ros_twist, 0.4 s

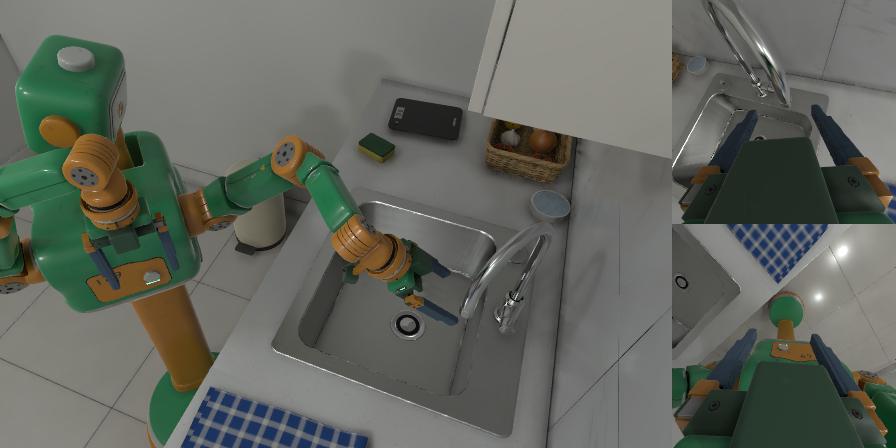R 224 44 1188, 0 0 -100, 0 -100 0, 80. L 416 493 1121, 24 67 -71, 91 -40 -7, 80. Camera 754 131 1820, -60 27 -75, 40 92 1

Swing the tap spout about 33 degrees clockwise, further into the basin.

right_twist: {linear: {x: 0.000, y: 0.000, z: 0.000}, angular: {x: 0.00, y: 0.00, z: 0.00}}
right_gripper: {position: 0.080}
left_twist: {linear: {x: 0.043, y: 0.107, z: -0.073}, angular: {x: 0.13, y: -0.17, z: 0.24}}
left_gripper: {position: 0.080}
